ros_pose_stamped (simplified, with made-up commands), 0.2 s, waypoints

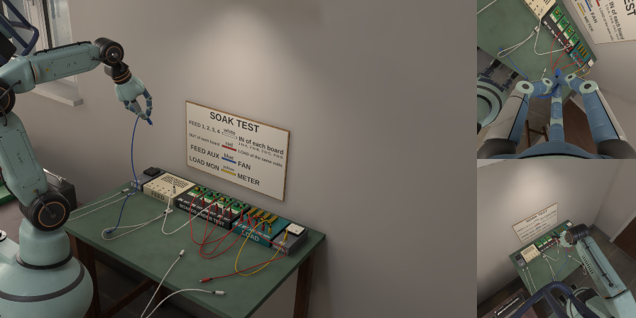R 332 -72 510, 43 -10 -90, 24 -95 22, 1, tips 0 -7 146, 10 5 148, -6 4 146. Base. Camera -757 -1201 1131, 74 51 -45, 58 -81 3
pose: {position: {x: 0.3318, y: -0.0722, z: 0.5105}, orientation: {x: 0.963, y: 0.142, z: 0.213, w: 0.083}}
gripper: {position: 0.0006}
thumb: {thumb_x: 0.0000, thumb_y: -0.0065, thumb_z: 0.1458}
index: {index_x: 0.0096, index_y: 0.0050, index_z: 0.1476}
middle: {middle_x: -0.0063, middle_y: 0.0040, middle_z: 0.1462}
base: {forward: 0.0000, left: 0.0000, turn_left: 0.000}

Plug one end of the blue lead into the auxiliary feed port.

pose: {position: {x: 0.3310, y: -0.0747, z: 0.5619}, orientation: {x: 0.955, y: 0.141, z: 0.243, w: 0.094}}
gripper: {position: 0.0001}
thumb: {thumb_x: 0.0000, thumb_y: -0.0012, thumb_z: 0.1434}
index: {index_x: -0.0048, index_y: -0.0022, index_z: 0.1397}
middle: {middle_x: 0.0022, middle_y: 0.0020, middle_z: 0.1421}
